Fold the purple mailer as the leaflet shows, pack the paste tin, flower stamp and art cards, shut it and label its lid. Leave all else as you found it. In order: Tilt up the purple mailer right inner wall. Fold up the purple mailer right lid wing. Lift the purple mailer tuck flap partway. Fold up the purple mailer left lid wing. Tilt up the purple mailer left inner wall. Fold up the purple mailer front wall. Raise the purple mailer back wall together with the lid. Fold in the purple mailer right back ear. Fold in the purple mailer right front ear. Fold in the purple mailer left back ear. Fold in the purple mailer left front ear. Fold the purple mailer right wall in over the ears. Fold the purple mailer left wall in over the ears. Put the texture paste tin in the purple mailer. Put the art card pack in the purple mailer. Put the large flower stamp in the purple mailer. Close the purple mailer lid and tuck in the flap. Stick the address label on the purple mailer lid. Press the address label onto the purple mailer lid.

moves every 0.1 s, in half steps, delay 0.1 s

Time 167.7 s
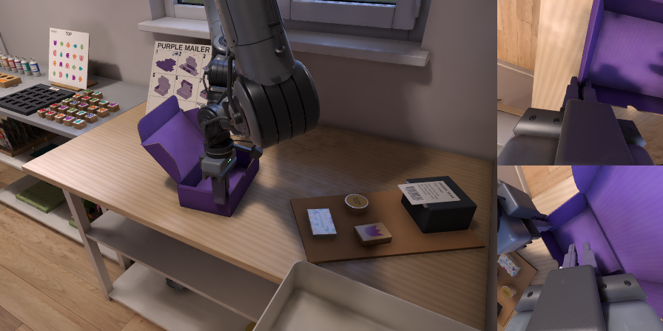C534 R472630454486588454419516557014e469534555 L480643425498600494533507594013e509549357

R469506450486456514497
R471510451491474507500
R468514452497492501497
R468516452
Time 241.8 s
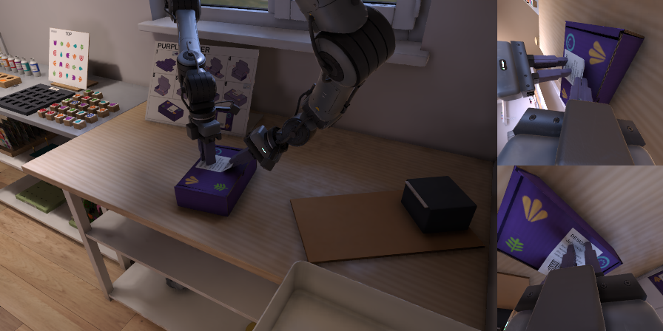C534 R469639463500600500445500583020e450550544 L486635457422557526554582481007e540540388

L500500500
L510498497
L519496494
L527496491
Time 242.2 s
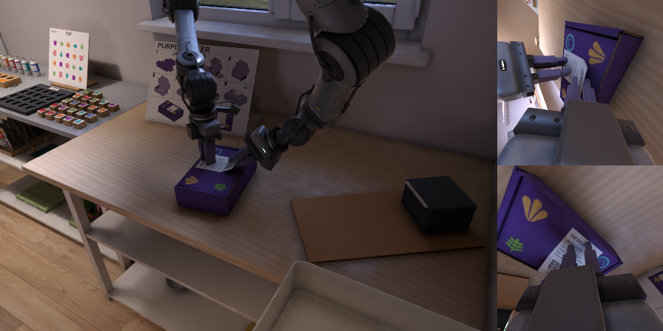C534 R469639463500600500445500583020e449550544 L487635457422557526554582481010e540540388

L520496490502500501490
L499490497e496502488
L471486509500500500500
L443494517
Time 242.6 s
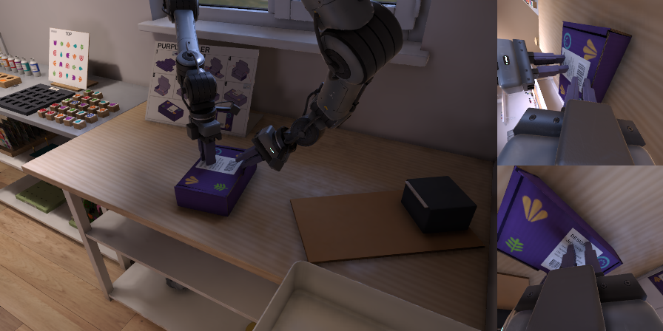C534 R469639463500600500445500583020e449550544 L491634456423557527554582482010e542539386

L432506522
L444520518
L471528511
L503518497
